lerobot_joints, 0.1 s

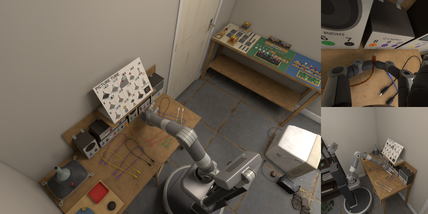R joints -23 29 -29 107 -50 15 133, 743 -108 63, 59 -37 -71, -17 -92 34, 4, tips 0 -16 158, 30 127 155, 0 11 161, -30 124 158. Torso joints 532. Camera 117 593 1460, 33 -49 -81, -77 -63 7
{"j1.pos": -23.3, "j2.pos": 28.7, "j3.pos": -29.3, "j4.pos": 107.0, "j5.pos": -49.9, "j6.pos": 15.4, "j7.pos": 133.2, "grip.pos": 2, "thumb_x.pos": 0.0, "thumb_y.pos": -16.4, "thumb_z.pos": 157.8, "index_x.pos": 30.3, "index_y.pos": 126.5, "index_z.pos": 155.2, "middle_x.pos": 0.0, "middle_y.pos": 10.7, "middle_z.pos": 161.1, "ring_x.pos": -30.3, "ring_y.pos": 123.6, "ring_z.pos": 158.0, "t1.pos": 532.5}

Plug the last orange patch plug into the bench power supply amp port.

{"j1.pos": -19.4, "j2.pos": 29.5, "j3.pos": -28.1, "j4.pos": 108.0, "j5.pos": -51.3, "j6.pos": 6.5, "j7.pos": 130.2, "grip.pos": 0, "thumb_x.pos": 0.0, "thumb_y.pos": 5.3, "thumb_z.pos": 143.0, "index_x.pos": 30.3, "index_y.pos": 125.8, "index_z.pos": 155.2, "middle_x.pos": 0.0, "middle_y.pos": -23.9, "middle_z.pos": 132.3, "ring_x.pos": -30.3, "ring_y.pos": 126.7, "ring_z.pos": 154.7, "t1.pos": 532.5}
